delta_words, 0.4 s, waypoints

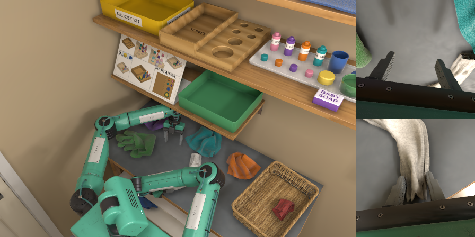R -93 1346 828, 65 67 36, 48 0 -88, 38. L -72 1294 1090, -8 95 -30, 96 -1 -29, 76. Base. Camera 1362, -3 71 70, 100 4 0

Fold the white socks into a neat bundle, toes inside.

R right 1 down 1 tipaway 0 close 20 L right 0 B500500500
